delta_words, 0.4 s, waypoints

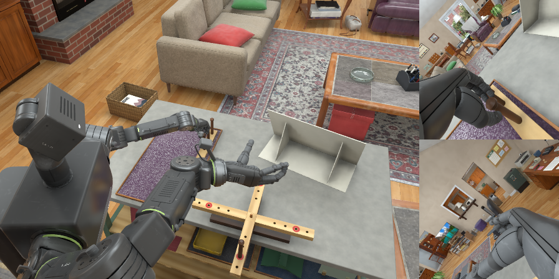R 132 563 554, 67 1 74, 74 15 -66, 81, tips 13 -10 103, 18 89 104, 3 90 105, -11 90 102, -24 88 86. L -36 1053 1167, 8 99 11, -56 14 -82, 26, tips 13 -21 105, 17 -59 105, 3 -59 105, -10 -60 102, -24 -61 92. Base. Camera 1165, -1 68 73, 100 1 0

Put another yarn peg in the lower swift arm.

R right 0 tipaway 0 L down 31 near 1 tipaway 0 close 5t500497499i500501500m500502500r500502500l500501500 B500500500
